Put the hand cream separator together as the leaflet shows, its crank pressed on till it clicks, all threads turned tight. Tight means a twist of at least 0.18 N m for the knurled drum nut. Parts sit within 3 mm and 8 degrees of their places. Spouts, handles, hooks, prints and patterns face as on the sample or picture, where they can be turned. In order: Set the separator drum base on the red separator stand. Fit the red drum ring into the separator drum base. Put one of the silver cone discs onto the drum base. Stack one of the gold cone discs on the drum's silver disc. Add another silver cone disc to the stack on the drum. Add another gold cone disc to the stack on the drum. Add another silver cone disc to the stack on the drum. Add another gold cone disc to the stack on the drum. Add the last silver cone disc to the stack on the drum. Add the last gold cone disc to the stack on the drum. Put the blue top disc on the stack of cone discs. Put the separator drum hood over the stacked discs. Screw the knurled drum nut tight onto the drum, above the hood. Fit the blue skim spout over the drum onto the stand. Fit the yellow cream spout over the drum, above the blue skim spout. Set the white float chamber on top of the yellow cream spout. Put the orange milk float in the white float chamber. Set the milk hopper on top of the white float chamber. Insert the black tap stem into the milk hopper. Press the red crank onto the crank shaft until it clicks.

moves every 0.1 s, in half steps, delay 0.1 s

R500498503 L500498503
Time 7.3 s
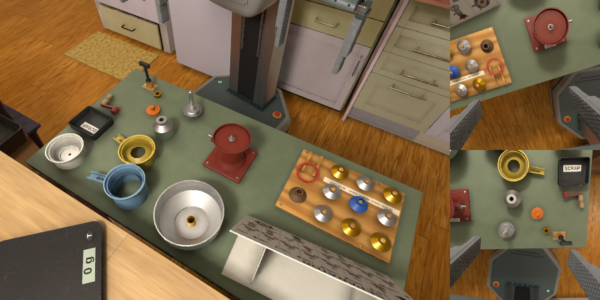C554 R452587418500600500423500563128e398533483 L544592382500600500423500563128e622550400

B500504502
B501514507
B502528513
B502541519
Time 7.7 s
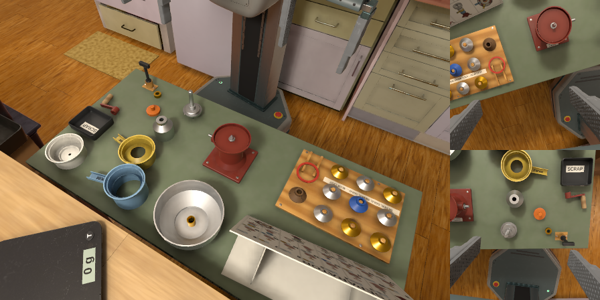C554 R455587415501600500422501562128e400533480 L547591380500600500422500562128e625550399

B502552524
B502559528
B503562529
B502560528
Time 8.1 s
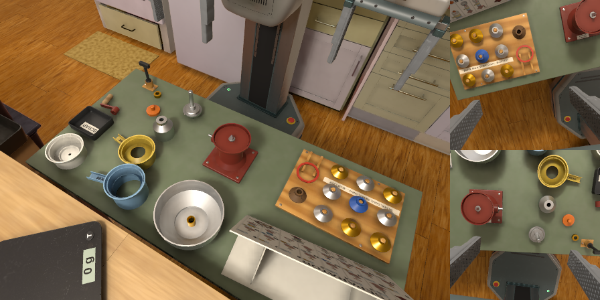C554 R480587396500600500418500557128e419533459 L575592367500600500418500557128e648550393

B502555526
B502546523
B502535518
R494498505 B501521511
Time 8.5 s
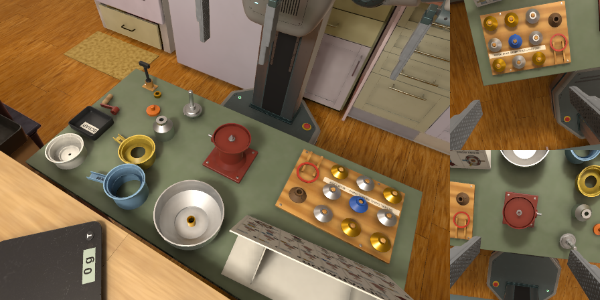C554 R507587379500600501414499551128e441533437 L603592357499600501414499551128e675550388

hold
hold
hold
hold
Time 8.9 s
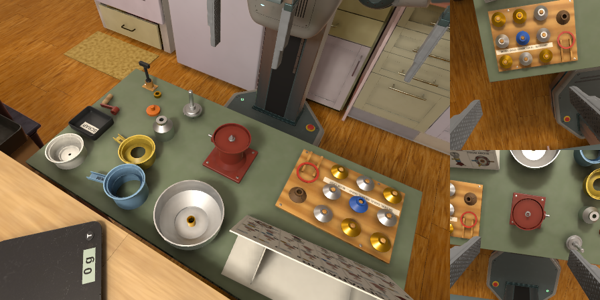C554 R510587377500600500413500550128e446533432 L607591357500600500413500550128e682549387

hold
hold
hold
hold
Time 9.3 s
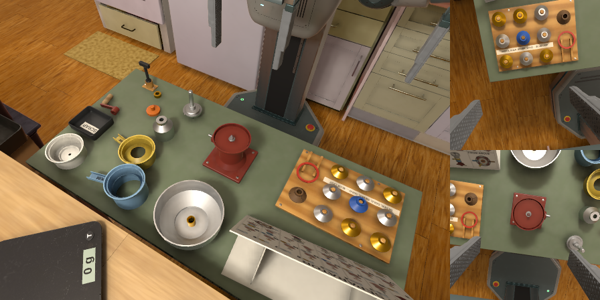C554 R511587377500600500413500549128e447534432 L608592356500600501413499549128e682550387

hold
hold
hold
R488508516 L485512504
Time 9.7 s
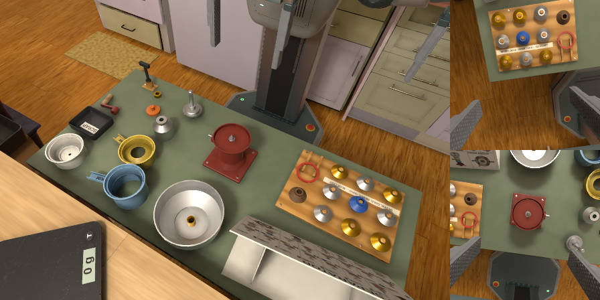C554 R510587377500600500413500550128e447533432 L607592356500600500413500550128e682550387

R473518532 L466528505501500498500e478498476
R456538552 L444556505502500497500e466506459
R445554564 L432578504505500496500e457506450
R440572570 L428598503505500496500
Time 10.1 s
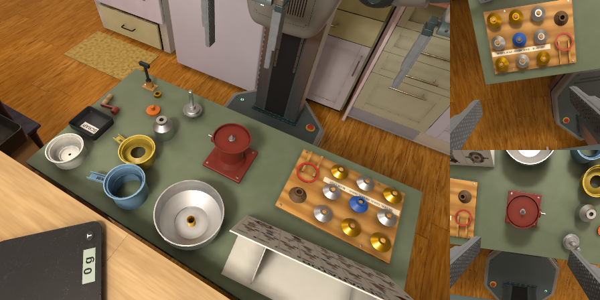C554 R506591382500600500413500549128e442535434 L602597357501600501413500549128e679550385

R440584573500500500460 L429610504507500498460
R440592573500500500460 L431616506507500498460
R442596571500498500460 L432620504507500498460e437518440
R445600566501498498460 L432620504505500496479
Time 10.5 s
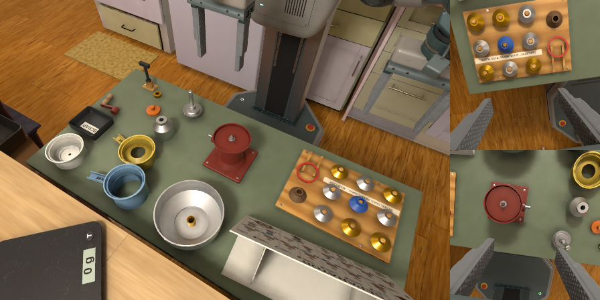C554 R496605393500600499413500550079e429542442 L590616357504600506413500549088e671550376

R446604565503498500460e438558543 L435622504505498496500
R448606563502500501488 L435622504505498496500
R448606563500500500500 L436622505507500498500e421542439
R449606564 L435620504507500498500e414550438
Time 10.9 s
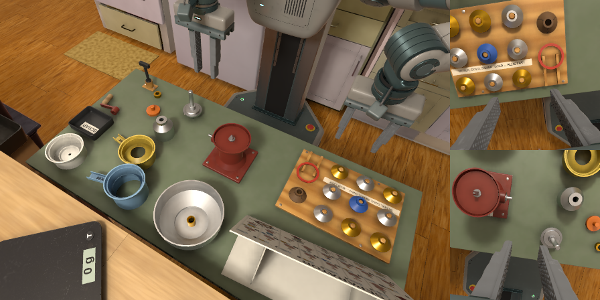C554 R487623403500600500413500549038e418551449 L579636357507599509413501549074e659553366

R450604563 L434620505507500498500
R452596561 L434612505504500498500
R454586558 L437604508504500498500
R459566552 L447582508
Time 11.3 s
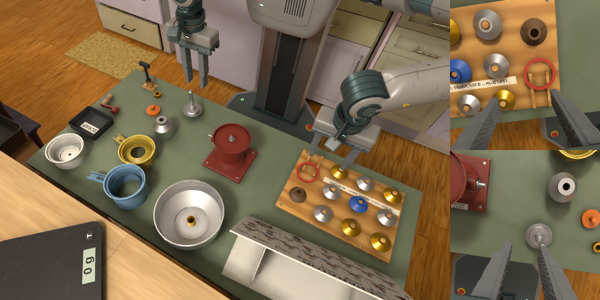C554 R480638412500600500413500549038e408563458 L570654357509599513413501549074e644561356

R467548540 L457558508503498500500
R481526526 L474532505
hold
L496502502500500500500
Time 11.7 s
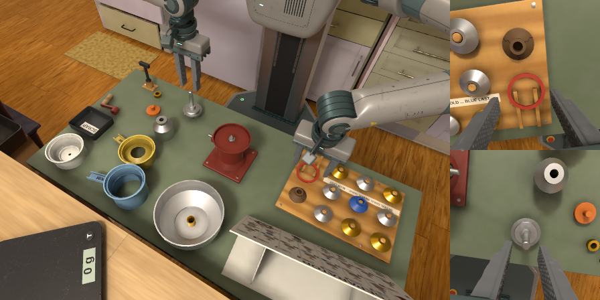C554 R474648420501600500413501549038e403570465 L562666358510598515413501548074e634566351

R499498502
hold
hold
hold
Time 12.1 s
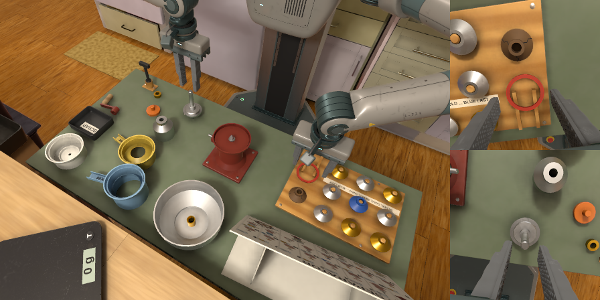C554 R474648420500600500413500549038e403570466 L561666358510598515413501549074e633566351

hold
R500496503 L500496503
hold
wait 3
R502516501 L504518505e492508497
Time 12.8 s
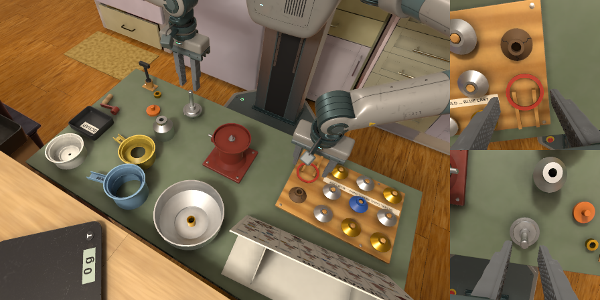C554 R474648420500600500413500549038e403570466 L561666359510598515413501549074e633566351

R500534500 L505538506e494516495
R500554500 L506552509e488524493
R500564500 L504550508e488526493
R500560503 L502534507
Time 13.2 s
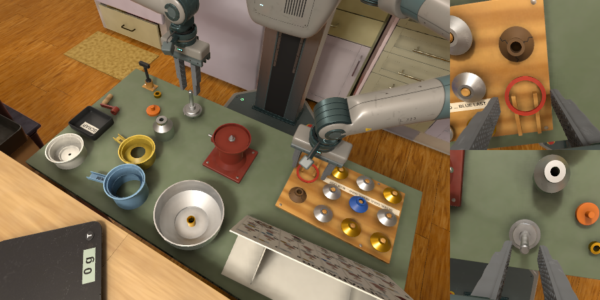C554 R474652420500600500413500549038e403573465 L562671359510598515413501548074e632568351

R500548503 L504518505499500502487
R500530503
R502514501500500500470
R502504501 L499500502
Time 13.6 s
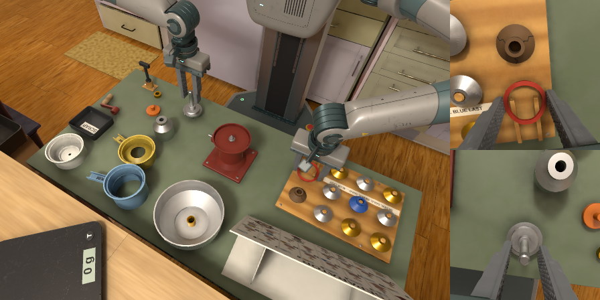C554 R474661420500600500413500549038e403579464 L562675360509598515413501548062e632570350

hold
R500500503
hold
R500500503499500502495
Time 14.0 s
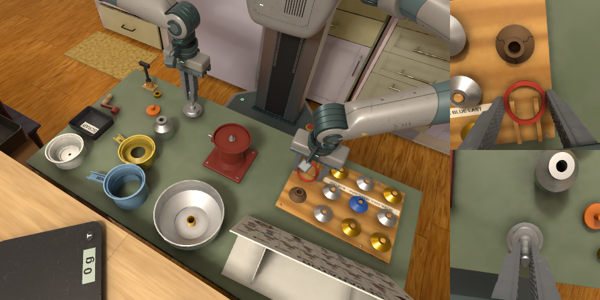C554 R474662419500600500413500549013e403579464 L562676360509598515413501548062e632571350

hold
hold
hold
R500482500 L499478502499500502500
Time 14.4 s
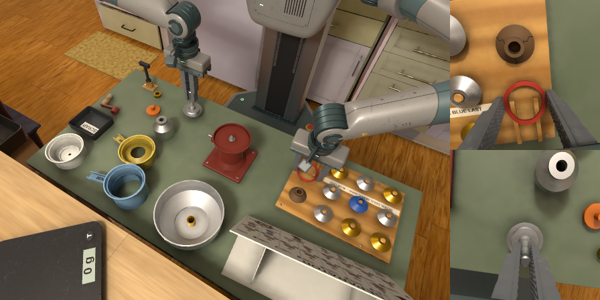C554 R474662420500600500413500549013e403579464 L562676360509598515413501548062e632571350

R504460495e504470495 L499456502498500506500
R514432481e514448481 L493426502494500515500
R528414463 L488406506489498524500
R541406446 L481390508485498534500e584464538
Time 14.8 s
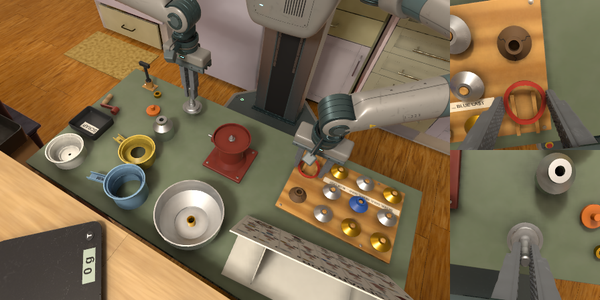C554 R475655418500600500413500549013e404575463 L561668360505599513413498548062e635568351

R550406430 L476380512485498536500e589464541
R557412420 L474382515487498538500e576470542
R562422414 L474390515488498533500
R565430409 L475412514490498527500
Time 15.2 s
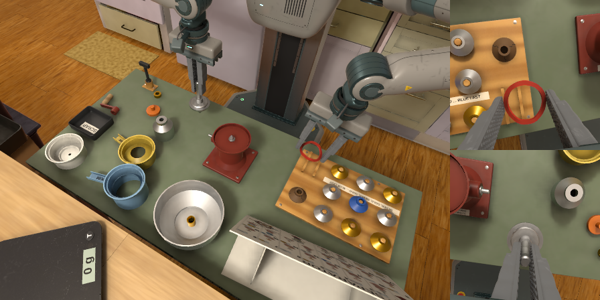C554 R483641406499600500413499549013e411565453 L558649362484599504414484548062e649562358

R568436406 L480434513492498521500
R569444404 L488460509
R570450403 L494480505498500506500
R566464405 L498492503
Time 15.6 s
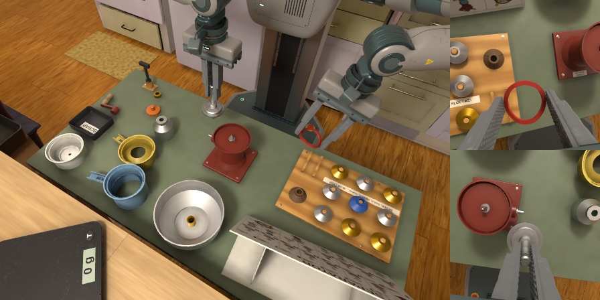C554 R494631390499600501413499549013e423559440 L555639363473596500416476548062e657560362

R561474411e581488435
R551488428
R538496449
R522500471
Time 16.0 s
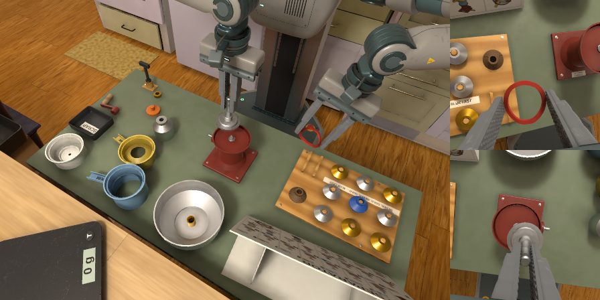C554 R504627376499600501413499549013e436557429 L555639363473596500416476548062e657560363

R510500487
hold
hold
hold
R500500503500492500500
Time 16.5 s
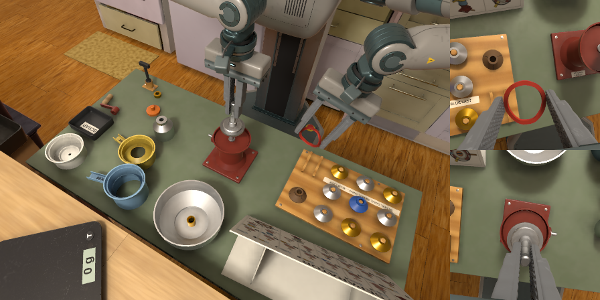C554 R506627373500600500413500549013e440557426 L555639363473596500416476548062e657560363

R500504503500484500500
R498510503500474500500
R498512503500470500500
R498514503500470500500
